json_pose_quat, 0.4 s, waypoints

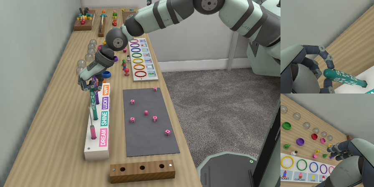R 546 -266 331, 0 0 -100, 97 -26 0, 81, tips 13 -10 103, 18 89 104, 3 90 105, -11 90 102. L 679 302 164, 0 0 -100, -87 -50 0, 2, tips 6 -28 90, 24 -48 92, 6 -37 60, -8 -35 53. Base. Camera 361 940 600, 19 -82 -54, -98 -22 -1
{"right": {"position": [0.546, -0.266, 0.331], "rotation": [0.000, 0.793, 0.609, 0.000], "gripper": 0.081, "thumb": [0.013, -0.010, 0.103], "index": [0.018, 0.089, 0.104], "middle": [0.003, 0.090, 0.105], "ring": [-0.011, 0.090, 0.102]}, "left": {"position": [0.679, 0.302, 0.164], "rotation": [0.001, 0.865, -0.501, 0.001], "gripper": 0.002, "thumb": [0.006, -0.028, 0.090], "index": [0.024, -0.048, 0.092], "middle": [0.006, -0.037, 0.060], "ring": [-0.008, -0.035, 0.053]}, "base": [0.000, 0.000, 0.000]}

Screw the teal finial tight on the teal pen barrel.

{"right": {"rotation": [0.001, 0.793, 0.609, -0.001]}, "left": {"position": [0.679, 0.303, 0.164], "gripper": 0.009, "thumb": [0.015, -0.024, 0.090], "index": [0.016, -0.053, 0.092]}}
